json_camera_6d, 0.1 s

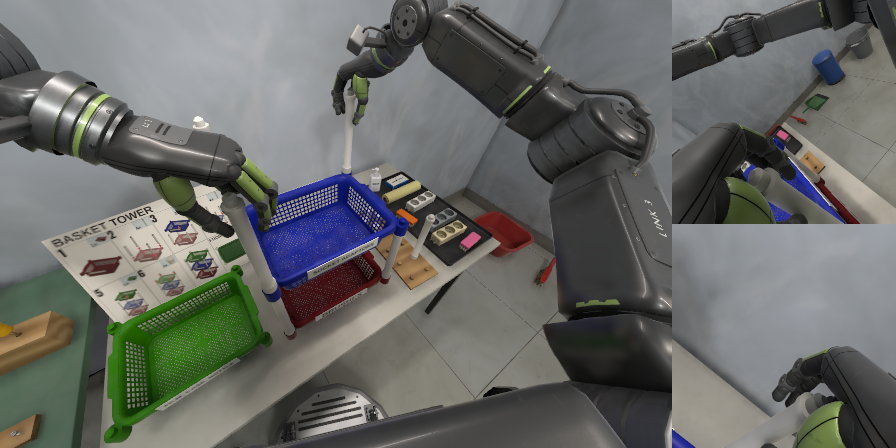R 29 -262 532, -10 59 80, -61 -67 42, 38, tips 15 20 124, 24 73 125, 6 73 125, -10 40 63, -22 40 57. L -117 0 282, 18 64 74, -96 28 -1, 31, tips 15 -25 124, 23 -70 125, 6 -71 125, -10 -40 65, -21 -39 59. Base. Head -10 47. Camera 694, 0 -68 -73
{"right": {"position": [0.029, -0.262, 0.532], "rotation": [-0.787, 0.445, -0.427, -0.609, -0.672, 0.421], "gripper": 0.038, "thumb": [0.015, 0.020, 0.124], "index": [0.024, 0.073, 0.125], "middle": [0.006, 0.073, 0.125], "ring": [-0.010, 0.040, 0.063], "little": [-0.022, 0.040, 0.057]}, "left": {"position": [-0.117, 0.000, 0.282], "rotation": [0.213, 0.713, -0.668, -0.960, 0.281, -0.006], "gripper": 0.031, "thumb": [0.015, -0.025, 0.124], "index": [0.023, -0.070, 0.125], "middle": [0.006, -0.071, 0.125], "ring": [-0.010, -0.040, 0.065], "little": [-0.021, -0.039, 0.059]}, "base": [0.000, 0.000, 0.000], "head": [-0.175, 0.820]}

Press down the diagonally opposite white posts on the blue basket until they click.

{"right": {"position": [0.029, -0.255, 0.540], "rotation": [-0.787, 0.449, -0.424, -0.603, -0.707, 0.370], "gripper": 0.037, "thumb": [0.014, 0.021, 0.124], "index": [0.023, 0.072, 0.125], "middle": [0.006, 0.073, 0.125], "ring": [-0.010, 0.040, 0.065], "little": [-0.022, 0.040, 0.058]}, "left": {"position": [-0.116, 0.009, 0.292], "rotation": [0.213, 0.714, -0.667, -0.955, 0.298, 0.014], "gripper": 0.036, "thumb": [0.015, -0.021, 0.125], "index": [0.023, -0.072, 0.126], "middle": [0.006, -0.073, 0.125], "ring": [-0.010, -0.040, 0.066], "little": [-0.021, -0.039, 0.059]}, "base": [0.000, 0.000, 0.000], "head": [-0.175, 0.820]}
